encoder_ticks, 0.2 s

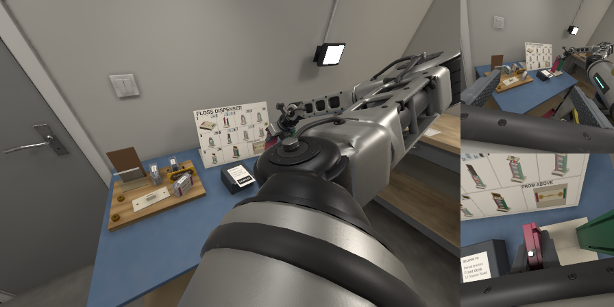R joints 65 129 -100 94 -73 28 -2, 157 -716 179, 41 -34 -85, -64 -77 0, 14. L joints 41 54 6 102 -44 89 -32, 375 246 496, 7 -98 -16, -99 -8 7, 110. Torso joints 469. Base. Head -66 37. Camera 76 -80 557, 33 -73 -60, -91 -41 0
2788,3518,914,3118,1215,2369,2023,14,2518,2667,2118,3206,1543,3062,1686,110,469,0,0,2048,1298,2467

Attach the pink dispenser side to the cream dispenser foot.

2787,3522,921,3120,1218,2375,2021,0,2514,2667,2121,3205,1543,3064,1684,110,470,0,0,2048,1300,2467
